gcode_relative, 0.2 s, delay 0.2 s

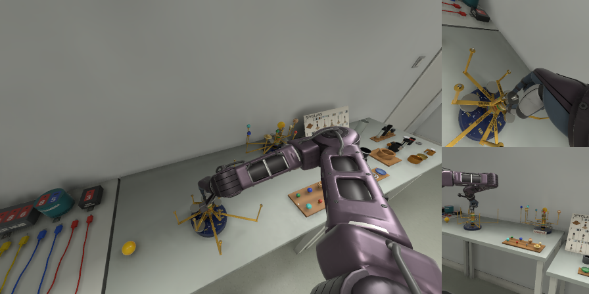R 431 -104 154, -1 0 -100, 96 28 -1, 12, tips 11 22 104, 14 56 105, 6 38 53, -8 35 48, -18 34 43. Base. Camera 131 -35 635, 72 -29 -63, -38 -93 0

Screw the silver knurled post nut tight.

G91 G1 X0.2 Y0.2 Z0.3 A-0.2 B0.2 C-0.1 S0.0
M100 (thumb) 1.1 1.0 -0.2
M100 (little) -0.3 1.0 0.1
